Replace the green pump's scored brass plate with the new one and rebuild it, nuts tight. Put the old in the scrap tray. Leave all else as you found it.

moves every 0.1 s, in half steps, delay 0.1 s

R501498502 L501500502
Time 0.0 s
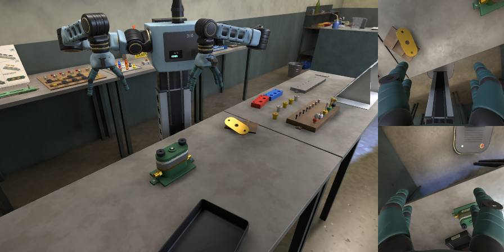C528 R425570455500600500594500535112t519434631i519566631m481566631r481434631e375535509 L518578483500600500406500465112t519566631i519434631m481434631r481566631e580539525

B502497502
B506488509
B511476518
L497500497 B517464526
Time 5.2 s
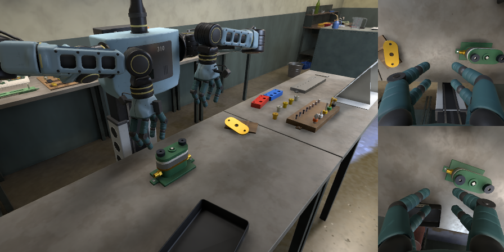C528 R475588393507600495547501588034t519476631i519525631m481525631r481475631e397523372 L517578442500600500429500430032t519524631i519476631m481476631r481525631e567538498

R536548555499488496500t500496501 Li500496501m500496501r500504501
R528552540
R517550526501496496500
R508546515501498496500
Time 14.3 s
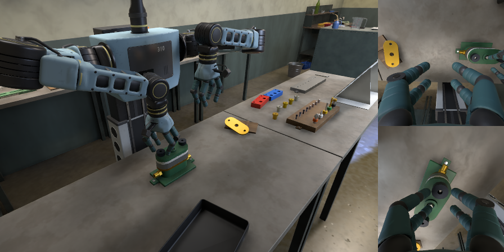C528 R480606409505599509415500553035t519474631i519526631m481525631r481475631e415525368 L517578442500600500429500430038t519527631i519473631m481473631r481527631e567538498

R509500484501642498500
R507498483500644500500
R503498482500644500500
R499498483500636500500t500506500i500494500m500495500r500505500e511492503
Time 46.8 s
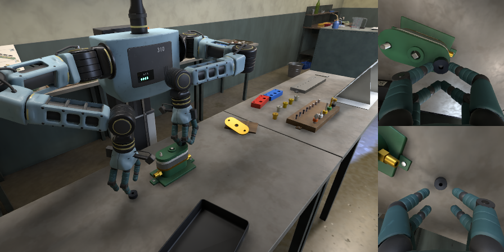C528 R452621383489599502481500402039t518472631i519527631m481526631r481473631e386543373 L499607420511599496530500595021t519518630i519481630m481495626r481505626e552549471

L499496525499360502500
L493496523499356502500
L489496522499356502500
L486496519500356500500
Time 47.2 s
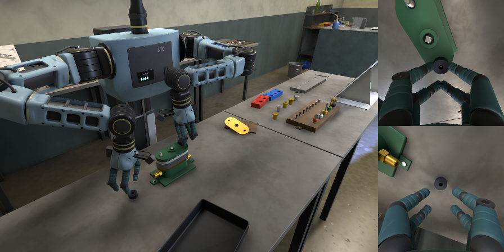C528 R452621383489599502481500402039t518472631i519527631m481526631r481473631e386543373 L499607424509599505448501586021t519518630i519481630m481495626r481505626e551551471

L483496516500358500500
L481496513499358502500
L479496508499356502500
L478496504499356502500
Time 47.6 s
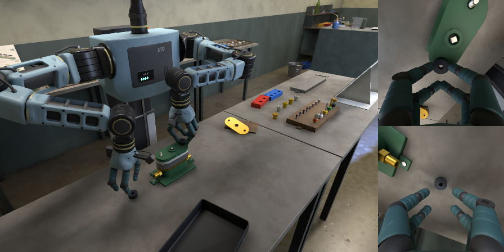C528 R452621383489599502481500402039t518472631i519527631m481526631r481473631e386543373 L495607426502599510402500518021t518518630i519481630m481495626r481505626e551555471

L479496500499356502500
L480496496500358500500e500524508
L481496492500358500500
L485496489498356499500
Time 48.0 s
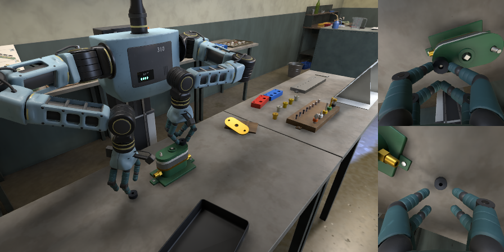C528 R452621383489599502481500402039t518472631i519527631m481526631r481473631e386542373 L492607425494599509422501438021t519518630i519481630m481495626r481505626e551558472

L488496486498356501500
L492496485498356501500
L497496482498358501500
L501496484500356500500
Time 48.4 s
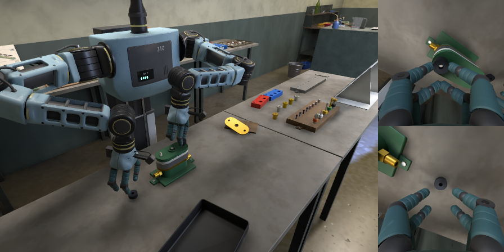C528 R452621383489599502481500402039t518472631i519527631m481526631r481473631e386542373 L490607422489599500496500400021t519518630i519482630m481495626r481505626e551561474

L505496483500356500500
L508496486500356500500
L512496489498358499500t500472486
L515496492498358499500e491522501
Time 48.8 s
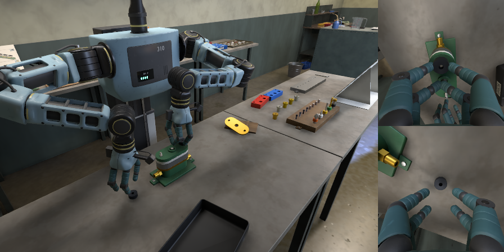C528 R452621383489599502481500402039t518472631i519527631m481526631r481473631e386542373 L492607418492599492573500432021t519518630i519482630m481495626r481505626e551564474

L518496495498356499500
L519496499500356500500
L520496502500362500500t500478490i500534480m500522485r500478485
L515498505500396500500t500492498i500513496m500508496r500492496
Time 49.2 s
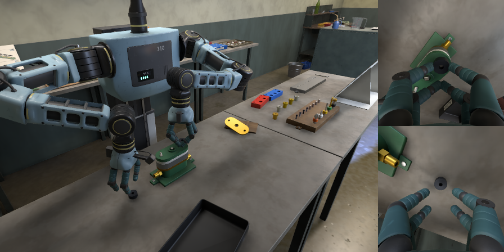C528 R452621383489599502481500402039t518472631i519527631m481526631r481473631e386542373 L495607417501599489600500509021t518519630i519482630m481495626r481505626e549568475

L509498505500436500500t500501500i500499500m500499500r500501500
L503498505500478500500t500503500i500497500m500497500r500503500
L497498503500510500500t500505500i500495500m500495500r500505500
L491498501501558498500t500506500i500494500m500487503r500513503
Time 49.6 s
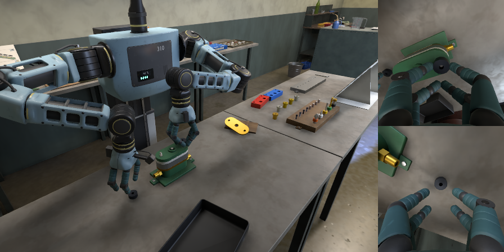C528 R452621383489599502481500402039t518472631i519527631m481526631r481473631e386542373 L496607417503599489594500533028t518522630i519479631m481492626r481508626e548569475

L485498502501600498500t500506501i500496500m500486504r500514504
L482500505500628500500t500501501m500487504r500513504
L481500507500638500500m500491502r500509502
L482500511500642500500
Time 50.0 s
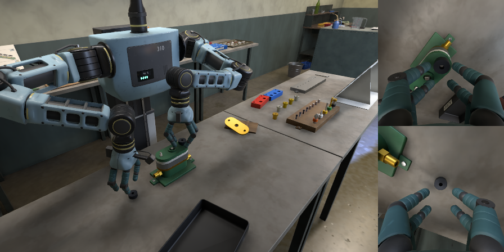C528 R452621383489599502481500402039t518472631i519527631m481526631r481473631e386542373 L493607418497599489595500468035t518526631i519475631m481478630r481522630e550566474

L485498514500642500500
L488498519500642500500r500502501
L490498520500642500500m500499501
L493498523500642500500
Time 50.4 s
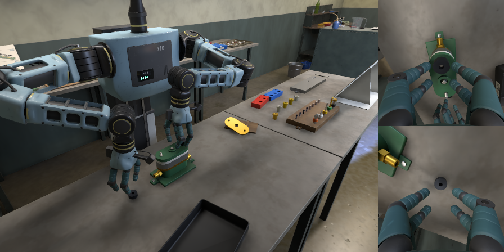C528 R452621383489599502481500402039t518472631i519527631m481526631r481473631e386542373 L490607420490599496539500408035t518525631i519475631m481475631r481525631e551562474

L497500522500642500500
L504498522500642500500
L508500521500642500500
L511498520500642500500
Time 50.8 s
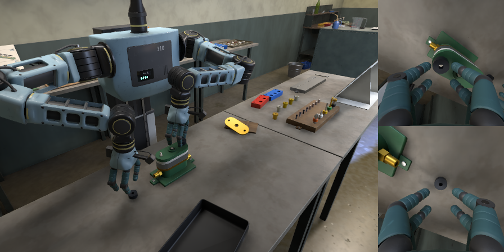C528 R452621383489599502481500402039t518472631i519527631m481526631r481473631e386542373 L490607423490599503467500406035t518525631i519475631m481475631r481526631e552560473

L513500519500642500500e498490493
L516498515500642500500
L519498512500642500500
L519498506500642500500
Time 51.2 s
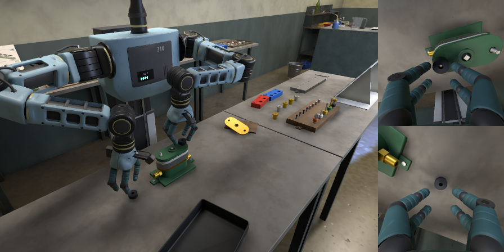C528 R452621383489599502481500402039t518472631i519527631m481526631r481473631e386542373 L493607426497599510404500473035t518525631i519475631m481475631r481525631e551556472

L520500502500642500500
L520500498501642498500
L519498493501642498500
L516498490500642500500
